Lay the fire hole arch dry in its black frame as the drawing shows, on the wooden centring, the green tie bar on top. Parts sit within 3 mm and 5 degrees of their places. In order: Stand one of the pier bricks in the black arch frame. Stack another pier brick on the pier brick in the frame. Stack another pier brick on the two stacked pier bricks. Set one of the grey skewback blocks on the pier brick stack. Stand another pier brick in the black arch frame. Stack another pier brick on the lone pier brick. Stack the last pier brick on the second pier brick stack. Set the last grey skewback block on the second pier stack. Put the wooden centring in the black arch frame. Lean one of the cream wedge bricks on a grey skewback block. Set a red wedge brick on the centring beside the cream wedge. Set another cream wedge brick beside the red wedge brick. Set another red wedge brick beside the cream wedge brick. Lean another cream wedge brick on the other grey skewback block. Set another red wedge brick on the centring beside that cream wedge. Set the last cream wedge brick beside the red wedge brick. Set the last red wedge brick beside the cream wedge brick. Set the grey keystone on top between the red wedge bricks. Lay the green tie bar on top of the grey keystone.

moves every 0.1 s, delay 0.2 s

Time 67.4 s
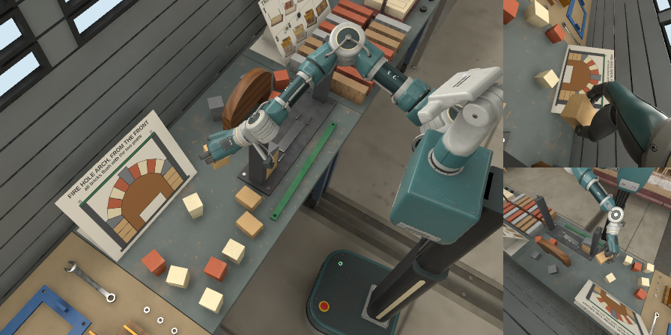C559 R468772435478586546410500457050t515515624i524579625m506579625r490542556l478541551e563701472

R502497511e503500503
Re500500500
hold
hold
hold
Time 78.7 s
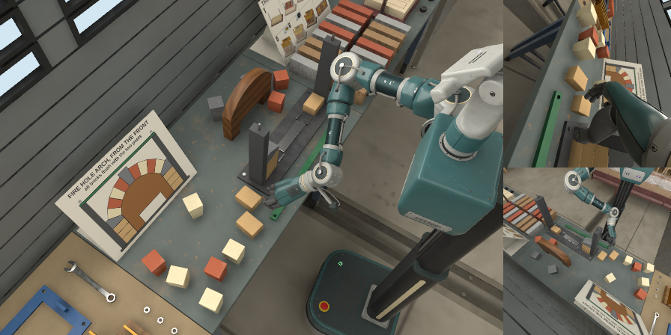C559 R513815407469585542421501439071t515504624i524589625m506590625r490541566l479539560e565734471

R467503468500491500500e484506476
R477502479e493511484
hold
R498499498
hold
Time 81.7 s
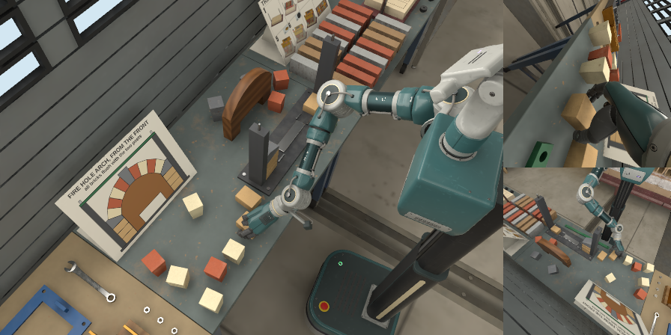C559 R494830394461585536432500427071t515504624i524589625m506590625r490541566l479539560e559745457

hold
Rt500503500i500497500m500497500
Rt500509500i500491500m500491500
Rt500512500i500488500m500488500
Rt500512500i500488500m500488500
Rt500510500i500497500
Rt500507500i499497500m500497499r500500499
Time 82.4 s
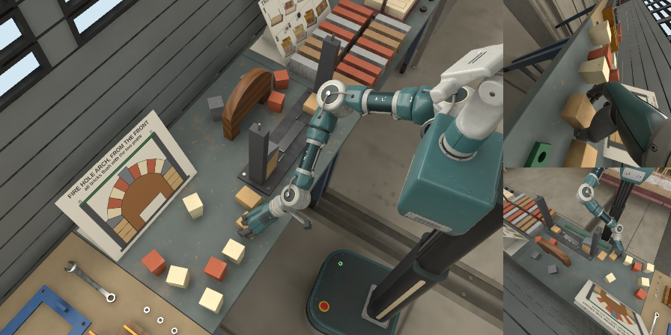C559 R493830394461585536432500427054t515512624i524581626m506581626r490541566l479539560e559744457

Rt501522496i499490498m500491497r500500497l500501498
R501500499t503536491i498482497m499483495l501500497
Rt503538489i499481496m499481494r500500497
Rt503539489i498478496m499479494r500500497l501501497
Rl501501497
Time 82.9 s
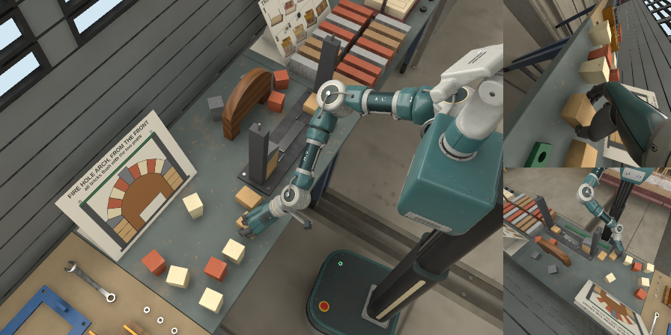C559 R493830394461585536432500427050t515515624i523579625m506580625r490541563l479539557e559744457

Rr500500497
Rt503539488r500500497l500500498
hold
R501492499r500501497l500500498
R502481499
R507467498
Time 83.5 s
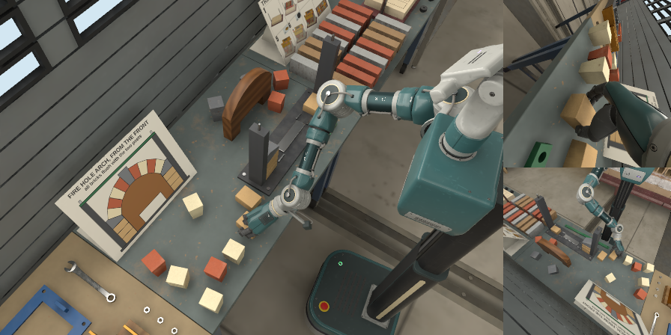C559 R494829394461585536432500427050t515514625i523579626m506579625r490541559l479540553e559744457

R516459498t503539488r500501498l500501499e498476516
R530460500499504499500e503479519
R543470505497509496500e511489521
R550482513495513495500e521500525
R549490524494515495500e528504528
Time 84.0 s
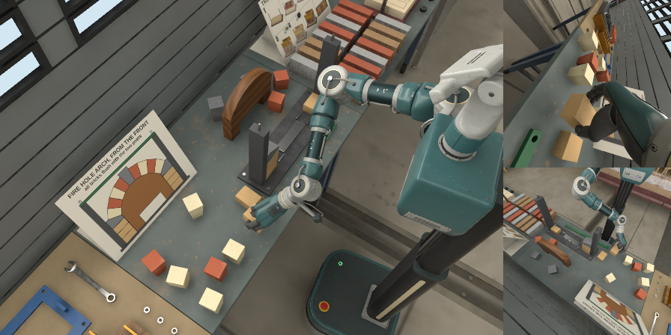C559 R504812394465586536428500431050t516514625i523579626m506579625r490542556l478541551e561736466

R543493535494517495500e534502532
R536493543495517496500e538497534
R530492548496517497500e541492534
R526491550497517498500e543489532
R523490551498517499500e543485529
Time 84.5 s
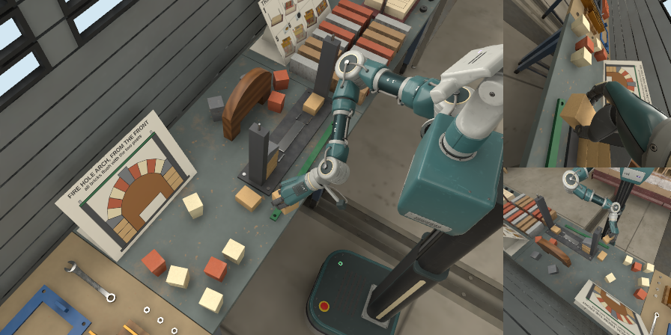C559 R526808412481592535412499453050t516514625i523579626m506579625r490542556l478541551e578735482

R520490552499517499500
R518491554500517499500
R517491554501517499500
R516492554502516500500e541483515
R515493554503516500500e539482513
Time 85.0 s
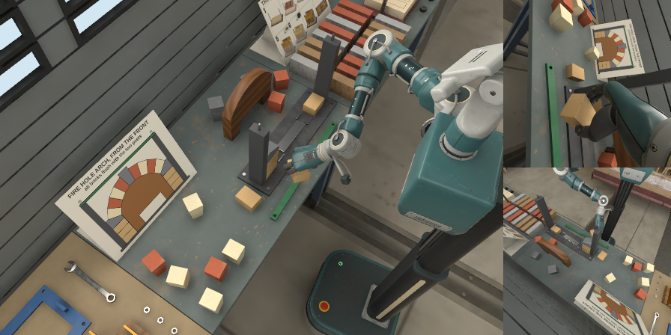C559 R536804440493593537402500481050t516514625i523579626m506579625r490542556l478541551e601728495

R514494555503517500500e537483510
R513495555503517500500e535485507
R513496556504517500500e532486505
R513497556504516500500
R513498556504516499500
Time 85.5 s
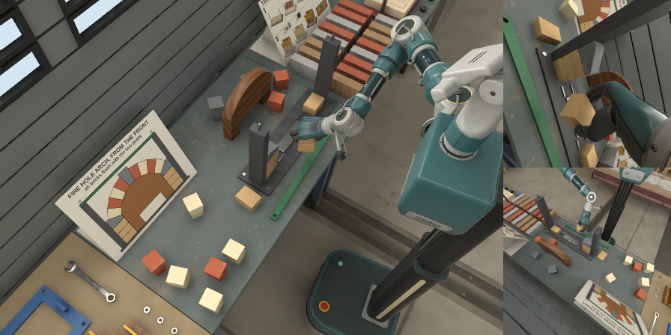C559 R544802469504591541400500510050t516514625i523579626m506579625r490542556l478541551e619720499

R513500555504516499500
R512502555505516499500
R512504555505517499500e510495500
R511507555505517498500e503497500
R511510555505517498500e499500500
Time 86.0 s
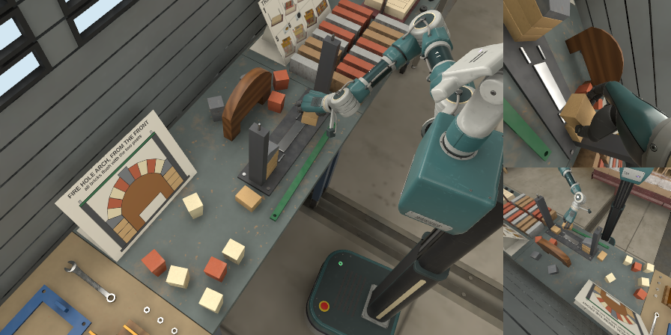C559 R551803498518588544407500538050t516514625i523579626m506579625r490542556l478541551e629717499

R509516546504514498500e493504500
R507521534503510499500
R504517518502505499500
R502508506t501539488r499501500l500501500
hold
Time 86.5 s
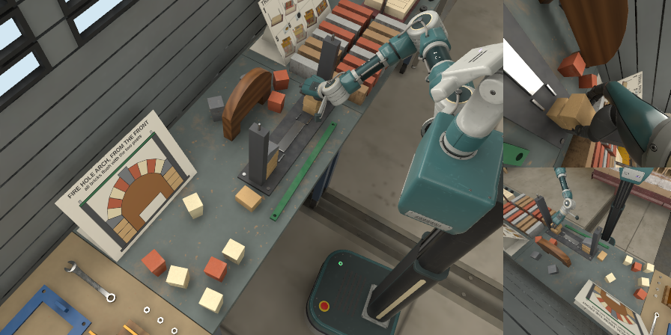C559 R556811519530585544418500557050t516514625i523579626m506579625r490542556l478541551e626719499

hold
hold
R502503503499501501500
R503507507498501502500
R504509508
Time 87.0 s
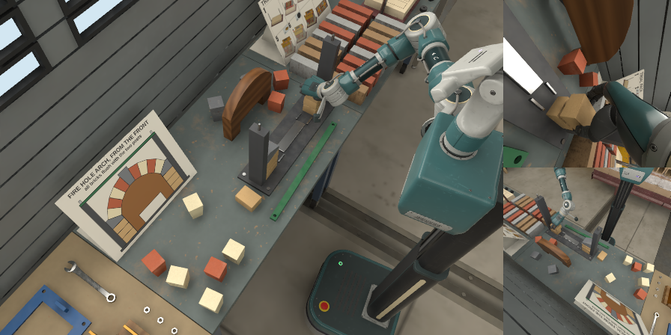C559 R556812520530585543418500557050t515514625i523579626m506579625r489543556l478542551e626719499

R504507506499500501500
R503505503
R503503502
R502502501
R502502501
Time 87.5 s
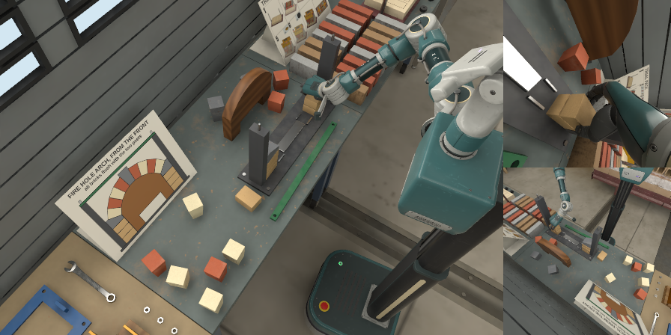C559 R557816523529586541418500557050t515514625i523579626m506579625r489543556l478542551e627720499

R502502501
hold
hold
R500499499
hold
R501499499
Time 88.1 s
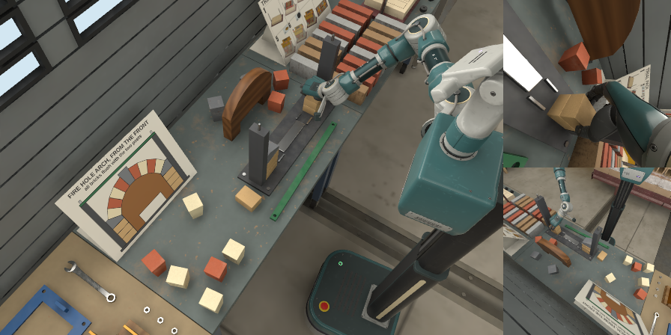C559 R557817523529586541418500557050t515514624i523579626m506579625r489543556l478542551e626721499

hold
R500498498
hold
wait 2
R501499499t502529494i499485498m500486497
Rt500508499i500496499m500496499
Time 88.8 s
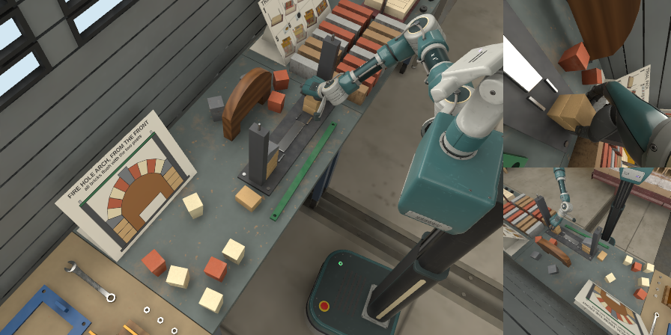C559 R557817523529586541418500557050t515514624i523579626m506579625r489543556l478542551e626721499

Rt500499500i500501500m500501500
Rt500499500i500501500m500501500
Rt500499500i500502500m500502500
Rt500498500i500502500m500502500
Rt500493500i500506500m500506500r500499502l500499501
Rt500490500i500510500m500510500r500498503l501498503
Rt500493500i500507500m500507500r500499503l501498506
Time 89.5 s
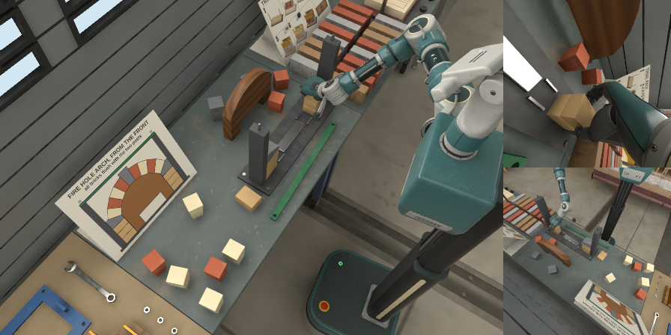C559 R557817523529586542418500557058t515509625i524583626m506583625r489543557l478542551e626721499

Rt500498500i500503500m500503500r500499506l500499504
Rl500500502
Rr500499505l500500502
Rt500501500
hold
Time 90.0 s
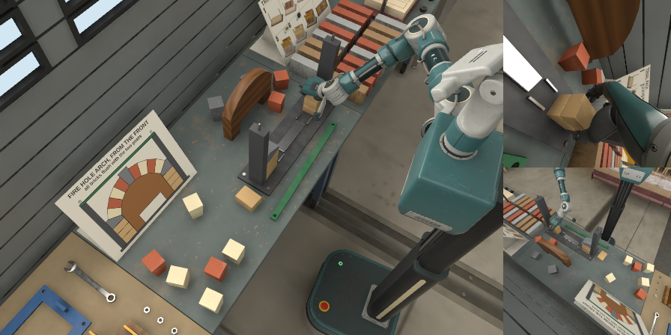C559 R557817523529586541418500557071t515504625i524590626m506589626r490540564l478540557e626721499

Rr500500501l501500501
Rl501500501
R501493497
R501483494l500500501
R501473484500498501500
R500469471500496500500
R499473457500491500500
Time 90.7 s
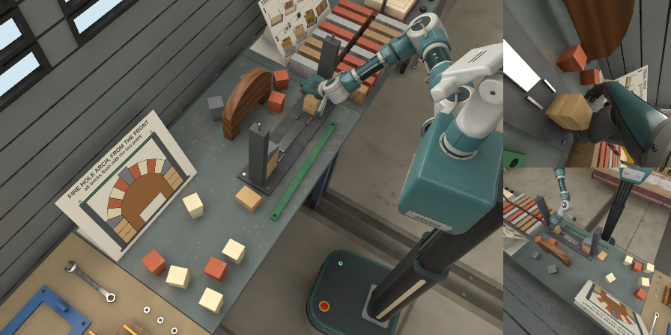C559 R557811521528587542418499557070t515504625i524590626m506589626r490540566l478540559e629719499

R497481447501485500500
R496491442501481499500e501500500
R495498441501479499500e494503500
R492502441501479499500e487507500
R490504440501479500500e483510500
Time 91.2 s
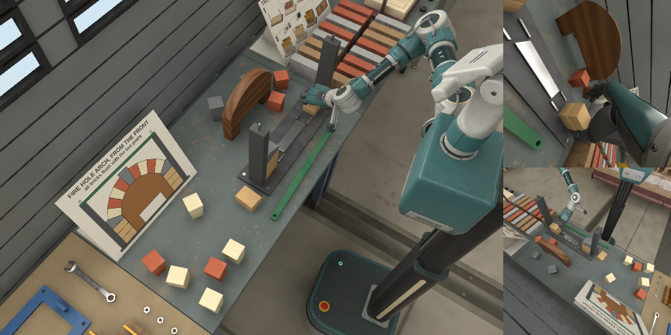C559 R555803496517586549406499534070t515504625i524590626m506589626r490540566l478540559e631717499

R488504440501480500500e476512499
R486505441501480500500
R483506442500480500500
R481507443500480500500
R479506445500480500500e462515491
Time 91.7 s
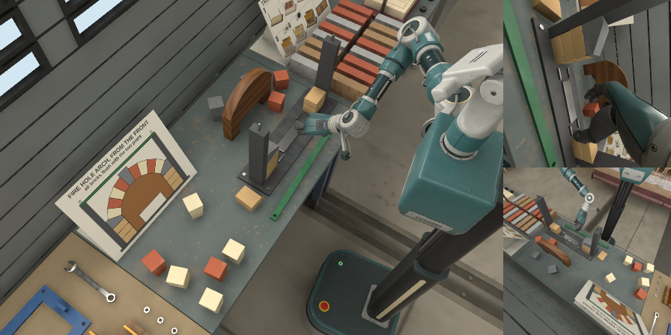C559 R547806467499585553400500498070t515504625i524590626m506589626r490540566l478540559e618725498

R477506445500480500500e460513490
R474506447500480500500e459512487
R473507448500481500500e460512485
R470507450500480500500e461509484
R467507453500480500500e462505483
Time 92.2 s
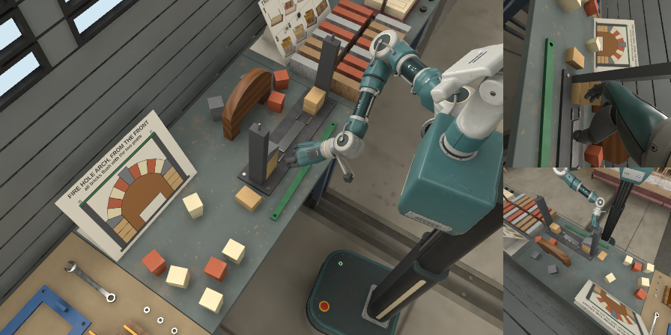C559 R534809440481585550406500465070t515504625i524590626m506589626r490540566l478540559e597732492

R463507458500479500500e463500483
R460507464499479500500e465495483
R456507472499479500500e468491484
R452507480499480500500e469487484
R453506488500484500500
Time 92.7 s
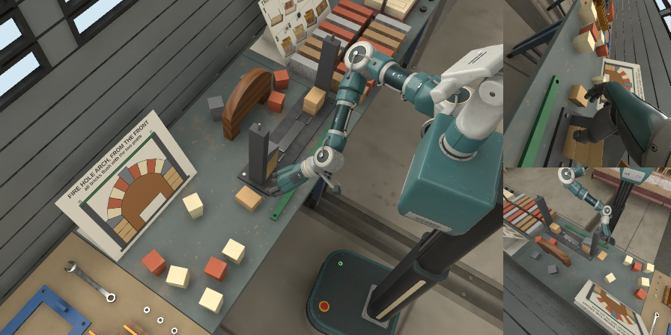C559 R513813420465585540425500434070t515504625i524590626m506589626r490540566l478540559e578732483

R457505496500491500500
R471503500
R487501501
hold
R501499499
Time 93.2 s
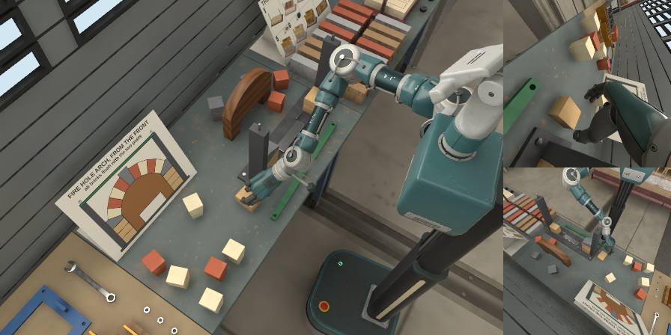C559 R495816417460585534436500423070t515504625i524590626m506589626r490540566l478540559e568728477

hold
hold
R499502499
R497511500
R495521501
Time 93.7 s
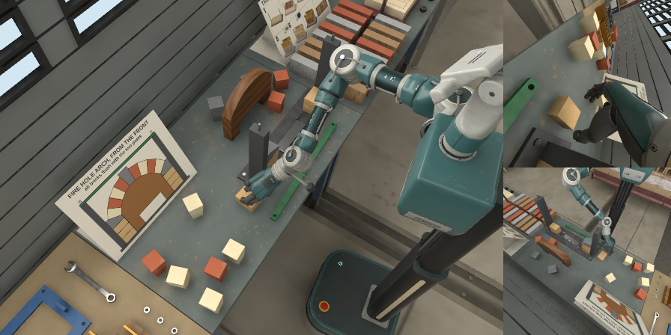C559 R495816417460585534436500423070t515504625i524590626m506589626r490540566l478540559e568729477

R495527501
R495527502e500518491
R497522501
R498517501
R499509500
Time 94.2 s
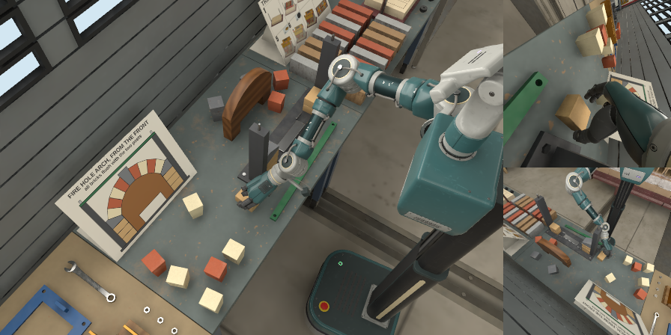C559 R493828419460585534436500423070t515504625i524590626m506589626r490540566l478540559e568737473

hold
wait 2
Rt500505500i500496500m500494500
Rt500510500i500490500m500489500
Rt500511500i500490500m500488500
Rt500510500i500489500m500488500
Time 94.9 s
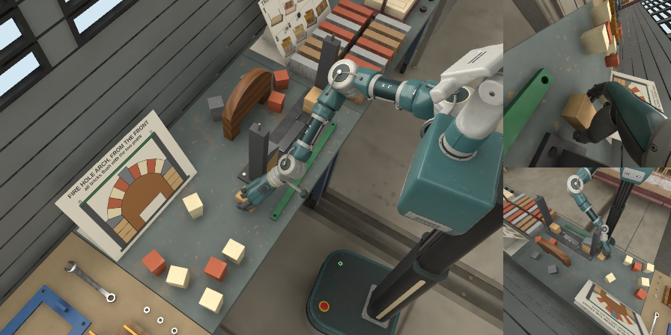C559 R492830419460585534436500424066t515506625i524587626m506587626r490540566l478540559e569739472

Rt500505500i500497500m500500499
Rt501512499i499495499m500494498r500500499l501500499
Rt502528495i499489498m499487496r500500497l501500498
Rt503538489i498482496m499480494
Rr500500497l501500497
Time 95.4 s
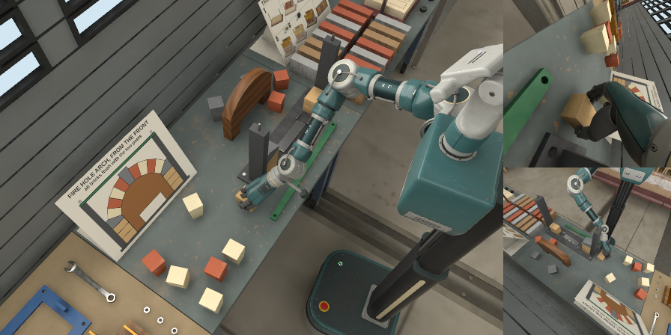C559 R492830419460585534435500424051t515514625i524580625m506580625r490540565l479540558e569739472

Rt503539489i498479496m500478494r500500497
Rt503538489i499479496l501500498
Rr500500497l500500498
Rt503539488m499479494l500500498
R501498498
R505490496r500501497l500501498
R510480493
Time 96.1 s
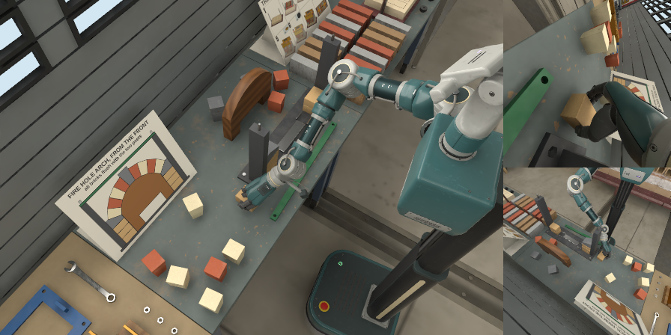C559 R492830419460585534435500424050t515514625i524579625m507579625r490540560l479540554e569739472

R520474488500502501500
R532474485500505501500r500501499l500501499e507493510
R542477486501511501500
R545480494501516501500
R545484505501519501500r500501499
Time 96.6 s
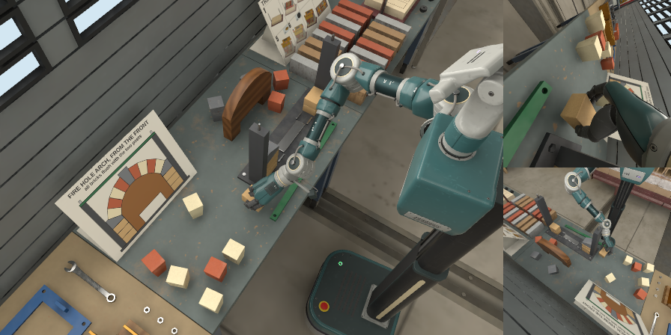C559 R502820415460585536432499427050t516514624i524579625m506579625r490541557l478541552e572736477

R541485517501520501500e522508511
R537486528502520500500e524502515
R533487536502520500500e527497518
R529488542501519500500e532494520
R527488545501518500500e534489521
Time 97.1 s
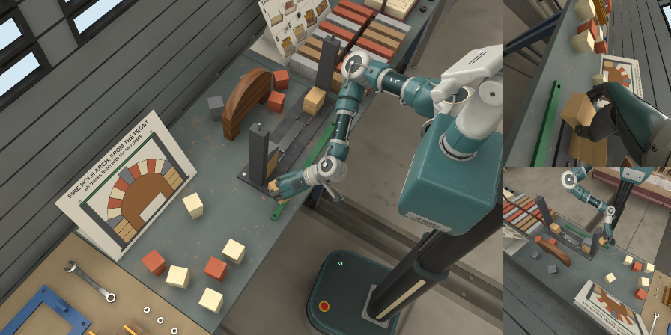C559 R523813422474584548412500452050t516514624i524579625m506579625r490542556l478542551e584739484

R524488548501518500500e535486520
R522488549501517500500e536484519
R519488550501517500500e538483518
R519489551501516500500e538482515
R518490551500516500500e537479513
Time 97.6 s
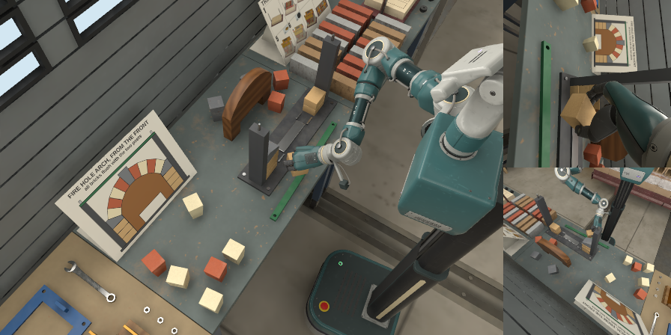C559 R537807447489583555402500481050t516514624i524579625m506579625r490542556l478542551e602732494

R516491552500516500500
R515491552500517500500
R514491553500517500500
R513491553500517500500
R512492554500517500500e525483503
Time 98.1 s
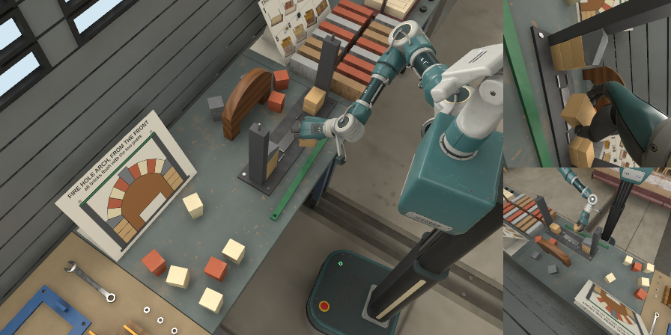C559 R546803474505583555401500510050t516514625i524579625m506579625r490542556l478542551e621723499

R511493554500517500500
R510494555500517500500
R510496554499518500500
R509498553499518500500
R507503545500515501500
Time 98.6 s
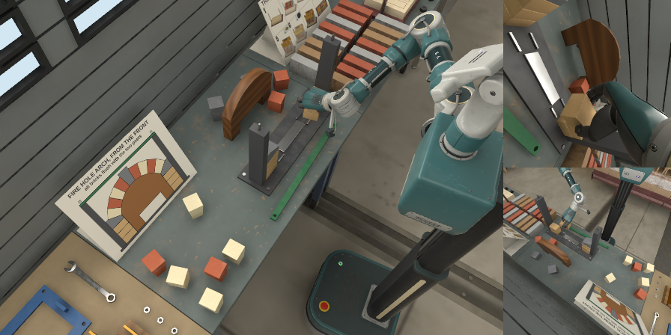C559 R553800502521584550408500539050t516514624i524579625m506579625r490542556l478542551e631717499

R505507533500511501500
R503506517
R501501505500502500500
hold
R500498497501500500500
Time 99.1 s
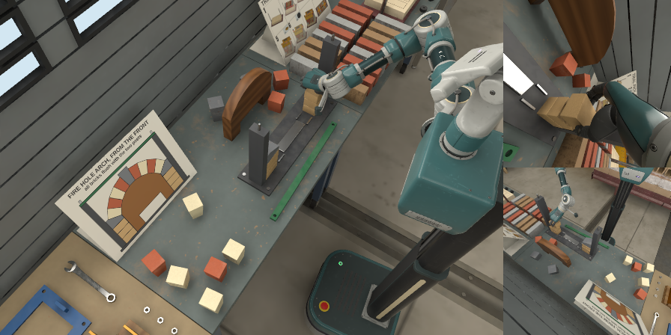C559 R556803520530585543418500557050t516514625i524579625m506579625r490542556l478542551e631717499

hold
R500499498
R501502501e498496501
R502506504499499500500e499499500
R503508506e501499500
